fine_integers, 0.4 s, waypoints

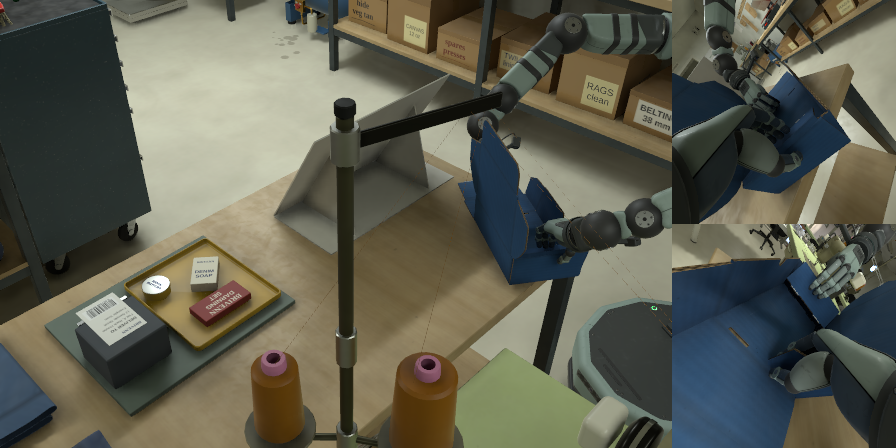R 586 -98 834, -2 5 -100, 12 99 4, 0, tips 14 34 103, 18 44 104, 3 44 104, -10 44 101. L 571 117 882, -2 -16 -99, 4 99 -16, 32, tips 13 -24 103, 17 -68 106, 3 -69 105, -10 -71 102. Base. Camera 1305 1030 1808, -23 -76 -61, -96 30 -1
58647,-9840,83356,-1881,-31145,-720,0,1395,3448,10298,1843,4363,10429,306,4370,10382,-976,4365,10082,57111,11668,88175,-591,-31167,2528,3152,1290,-2407,10309,1699,-6778,10583,310,-6860,10475,-1018,-7061,10184,0,0,0

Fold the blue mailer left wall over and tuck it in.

58298,-10154,81296,-1899,-30981,-509,0,1753,6288,8685,1579,2689,9557,368,3779,10088,-959,4196,10003,57482,11618,87925,-573,-31133,2507,2855,1620,-2581,10277,1666,-6666,10493,306,-6782,10470,-1021,-6945,10184,11,12,1
